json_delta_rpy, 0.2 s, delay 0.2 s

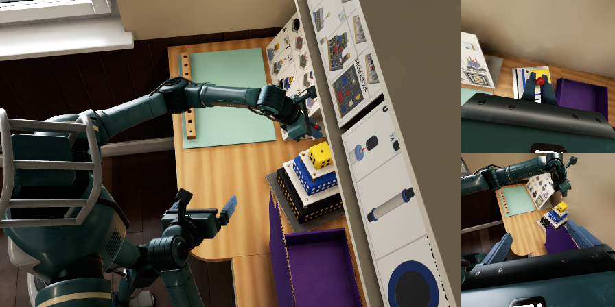R 364 -61 516, 46 69 -56, 89 -32 33, 110. L 697 168 354, 63 -8 -77, -10 -100 2, 11. Base. Camera 329 -590 1623, 8 50 -86, 98 -19 -1

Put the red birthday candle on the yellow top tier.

{"left": {"position": {"x": 5.0, "y": -3.6, "z": -15.2}, "grip": 0.08}}
